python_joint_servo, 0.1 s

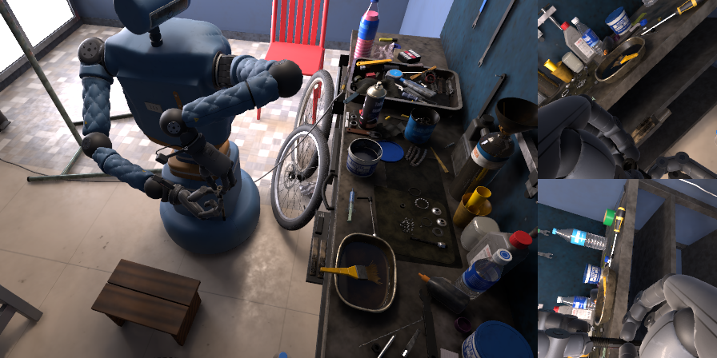R joints 67 -7 -75 68 -69 15 -123, 502 311 84, -42 88 21, 77 47 -43, 0, tips 18 36 108, 24 52 109, 6 45 63, -14 43 56. L joints 139 43 -120 116 91 -107 145, 506 304 139, 0 -1 -100, -14 -99 1, 8, tips 17 -35 123, 25 -60 124, 6 -59 123, -14 -43 56. Torso joints 214. Camera 1057 563 876, -63 -13 -76, -20 98 0
right.servo_j([1.177, -0.129, -1.308, 1.182, -1.206, 0.263, -2.139])
right.gripper.move(0.000)
right.move_thumb(0.018, 0.036, 0.108)
right.move_index(0.024, 0.052, 0.109)
right.move_middle(0.006, 0.045, 0.063)
right.move_ring(-0.014, 0.043, 0.056)
left.servo_j([2.423, 0.747, -2.090, 2.016, 1.596, -1.866, 2.525])
left.gripper.move(0.008)
left.move_thumb(0.017, -0.035, 0.123)
left.move_index(0.025, -0.060, 0.124)
left.move_middle(0.006, -0.059, 0.123)
left.move_ring(-0.014, -0.043, 0.056)
torso.move(0.214)

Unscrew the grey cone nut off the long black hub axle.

right.servo_j([1.184, -0.127, -1.313, 1.186, -1.207, 0.258, -2.129])
right.move_thumb(0.023, 0.051, 0.101)
right.move_index(0.023, 0.033, 0.091)
right.move_ring(-0.013, 0.043, 0.056)
left.servo_j([2.466, 0.614, -2.220, 1.824, 1.860, -1.876, 2.821])
left.gripper.move(0.000)
left.move_thumb(0.018, -0.046, 0.120)
left.move_index(0.024, -0.053, 0.122)
left.move_middle(0.006, -0.055, 0.122)
left.move_ring(-0.013, -0.043, 0.056)
torso.move(0.213)
